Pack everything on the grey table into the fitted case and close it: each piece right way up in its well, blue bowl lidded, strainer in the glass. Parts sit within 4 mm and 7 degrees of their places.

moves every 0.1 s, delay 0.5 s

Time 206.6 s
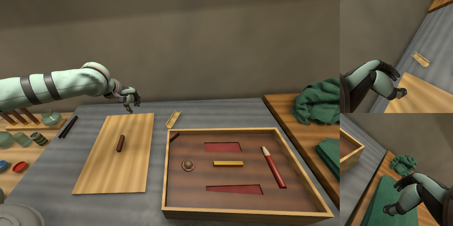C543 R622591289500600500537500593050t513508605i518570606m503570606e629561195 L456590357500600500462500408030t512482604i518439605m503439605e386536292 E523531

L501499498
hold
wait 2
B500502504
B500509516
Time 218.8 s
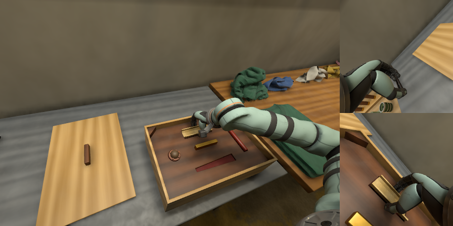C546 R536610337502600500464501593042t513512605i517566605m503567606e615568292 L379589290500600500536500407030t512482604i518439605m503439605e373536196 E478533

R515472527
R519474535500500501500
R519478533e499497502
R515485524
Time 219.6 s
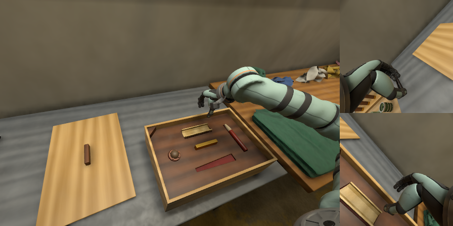C546 R544592352501600500463501593045t513510605i518568605m503569606e616558293 L379589290500600500536500407030t512482604i518439605m503439605e373536196 E478533

hold
B499502496
B497506484
B495512468
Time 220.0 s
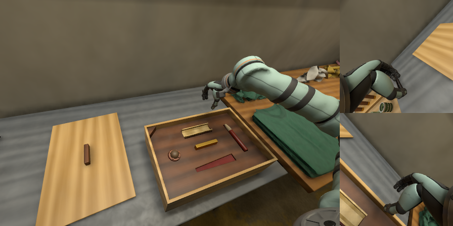C546 R546590356501600500463500593045t513510605i518568605m503569606e616557293 L379589290500600500536500407030t512482604i518439605m503439605e373536196 E478533

B493517453
B491521442
B490524437
B490524436
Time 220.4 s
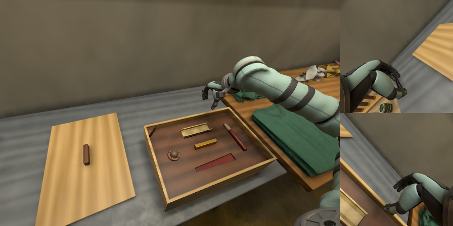C546 R546590356501600500463500593045t513510605i518568605m503569606e616557293 L379589290500600500536500407030t512482604i518439605m503439605e373536195 E478533

B491522440
B492519448
B494514462
R501499500 B496508478
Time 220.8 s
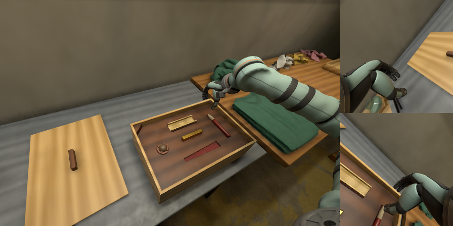C546 R546590356501600500463500593045t513510605i518568605m503569606e616557293 L379589290500600500536500407030t512482604i518439605m503439605e373536196 E478533

hold
hold
hold
hold
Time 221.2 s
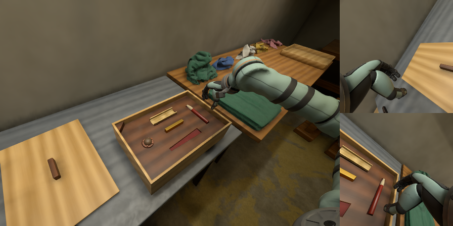C545 R546589356501600500463500593045t513510605i518568605m503569606e616558295 L379589291500600500536500407030t512482604i518439605m503439605e374536196 E478533

hold
E502500
E516501
E544502
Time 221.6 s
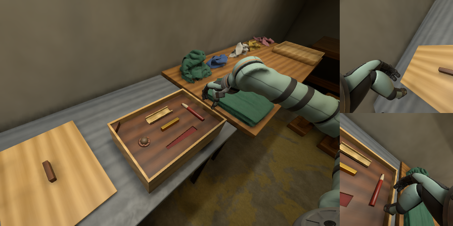C546 R546590356501600500463500593045t513510605i518568605m503569606e616558293 L379589290500600500536500407030t512482604i518439605m503439605e373536196 E478533

E578503
E605504
E618505
E614505
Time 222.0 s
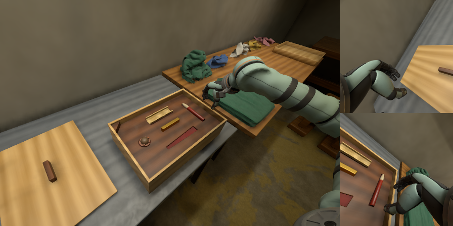C546 R551589354501600500467500594045t513510605i518568605m503569606e618557289 L382589295500600500533500406030t512482604i518439605m503439605e372536201 E480533

E592504
E558502
hold
hold
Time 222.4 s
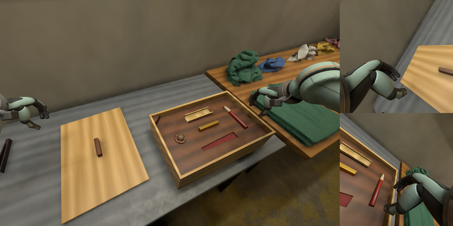C548 R599589322501600500510500600045t513510605i518568605m503569606e633557234 L421588339500600500490500401030t512482604i518439605m503439605e372535257 E506534

hold
hold
hold
hold
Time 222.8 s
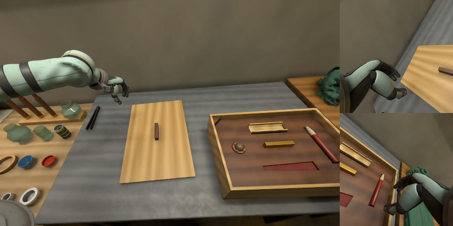C547 R619589294501600500534500594045t513510605i518568605m503569606e630557201 L451588355500600500466500406030t512482604i518439605m503439605e383535288 E520535

hold
Le500506502
Le500511503
Le499515503
Le499520504
Le498523504
Le500526504
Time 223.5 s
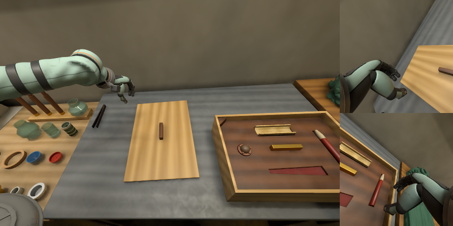C547 R620589293501600500535500594045t513510605i518568605m503569606e630557200 L452588355500600500465500406030t512482604i518439605m503439605e384536289 E521535

Le500530504
L500499499e502529504
Le502519503
hold
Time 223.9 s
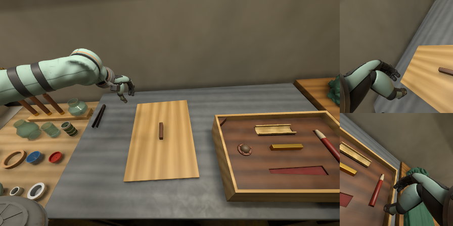C547 R620589293501600500535500594045t513510605i518568605m503569606e630557200 L452588355500600500465500406030t512482604i518439605m503439605e383543290 E521535

hold
hold
hold
L491503501500506500500t500499500
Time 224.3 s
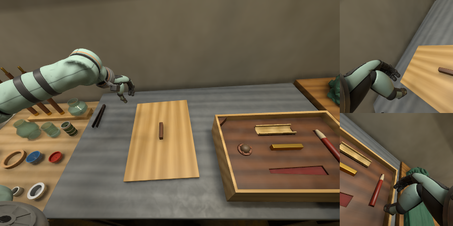C547 R620589293501600500535500594045t513510605i518568605m503569606e630557200 L452589355500600500465500406030t512482604i518439605m503439605e383553291 E521535

L482508504500512500500t501494499i499503499m500502499
L475511505500515500500t500499500i499500500m501500500
L472513506500518499500t500495500i500503500m500502500
L470514507500519500500t501491498i500506499m500503499
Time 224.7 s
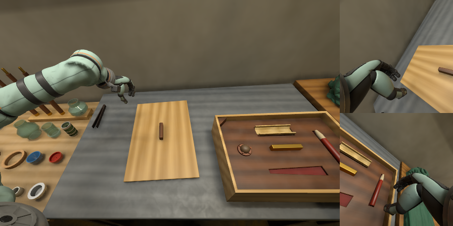C547 R620589293501600500535500594045t513510605i518568605m503569606e630557200 L452589355500600500465500406030t512482604i518439605m503439605e383553291 E521535

L469514508499520502500t500501500i500500501m500501500
L468515508497521504500t500504501i500498501
L467517508496522506500
L465518509496525507500
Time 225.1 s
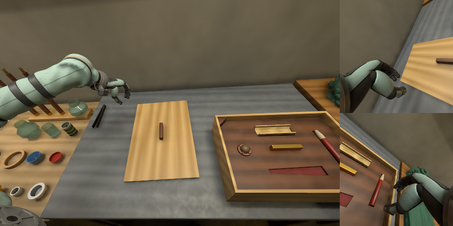C547 R620589293501600500535500594045t513510605i518568605m503569606e630557200 L442594358500600499445500417026t513479604i517441605m504440605e379554285 E521535

L464519509496526507500
L465518509497524508500
L468516508498522508500
L471513506499520507500
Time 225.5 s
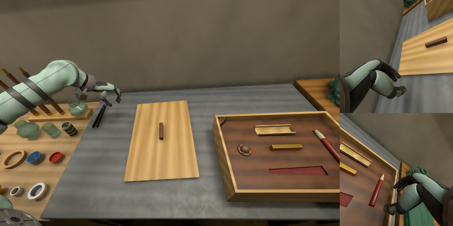C547 R620589293501600500535500594045t513510605i518568605m503569606e630557200 L428601362495600496421493439025t513479604i518441606m504441605e380561285 E521535

L474512505500518505500
L477512505500515503500
L481513504500512502500
L486514502501509502500
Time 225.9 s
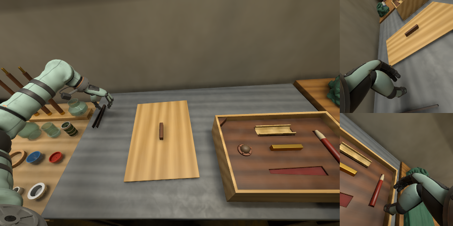C547 R620589293501600500535500594045t513510605i518568605m503569606e630557200 L410611367482598495405481475026t513480605i518441606m504441605e386567293 E521535

L492513501501506502500
L496506500500503502500
L499500499500501501500
L500498499
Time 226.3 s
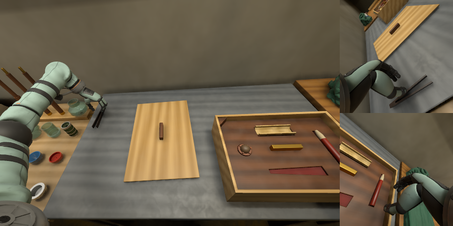C547 R620589293501600500535500594045t513510605i518568605m503569606e630557200 L401617369479598498402479495026t513480605i518441606m504441605e393569299 E521535

hold
L500499499t500498500i500503500m500502501
L499506502t500496499i500503499m500501500
L498513505t500491498i500506498m500502499
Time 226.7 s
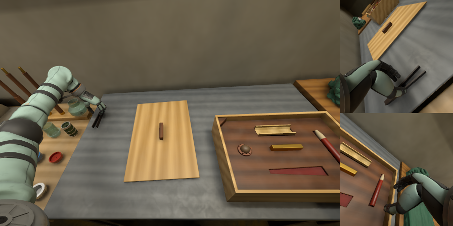C547 R620589293501600500535500594045t513510605i518568605m503569606e630557200 L399621369478598500402478501026t513480605i518441606m504441605e396570301 E521535

L499515503t500499500i500501500m500502500
L500513500501500501500t500502501i500499501
L500506499
L500500498
hold
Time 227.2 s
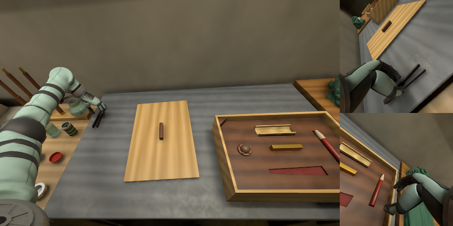C547 R620589293501600500535500594045t513510605i518568605m503569606e630557200 L399624371478598500402478501019t513475604i518445605m504443605e399571303 E521535

Lt500497500i500503500m500503500
Lt500494500i500505500m500505500
Li500506500m500505500
Lt500499500i500501500m500501500
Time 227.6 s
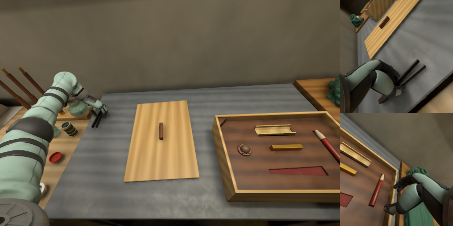C547 R620589293501600500535500594045t513510605i518568605m503569606e630557200 L398628371477597501403477500020t513477605i517444605m504444605e400573304 E521535

Lt500493498i500504499m500502499
Lt501488496i500507497m500503498
L500497498t501485495i500509497m500504498
L500492498
